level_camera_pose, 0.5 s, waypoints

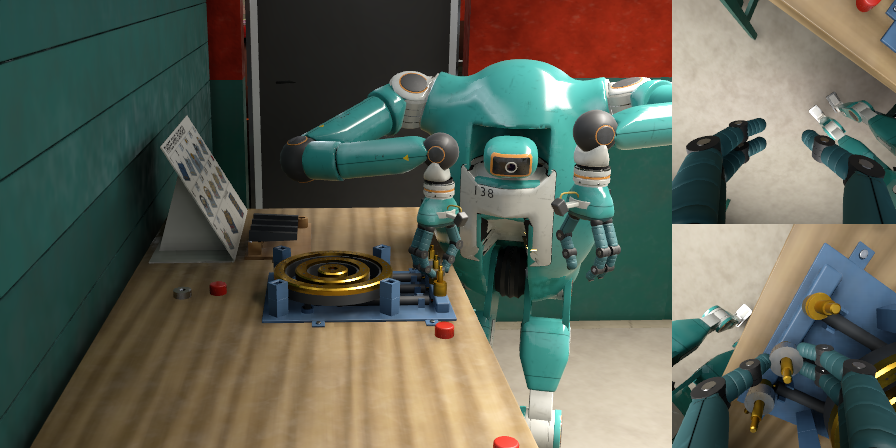R 199 569 1641, 0 100 -1, -83 0 -55, 26, tips 0 -21 145, 12 22 146, -12 22 146. L 426 491 1422, 0 100 0, -49 0 87, 38, tips 0 28 145, 12 -27 147, -12 -27 146. Base. Camera 628, 0 28 96, 100 0 0
R550642660500600499417500445026t500500500i500500500m500500500 L607623606500600500451500587038t500500500i500500500m500500500 B500500500

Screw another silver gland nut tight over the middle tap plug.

R549642660500600499400500500034t500495500i500505500m500504500 L607623605500600500451500587038i500501500
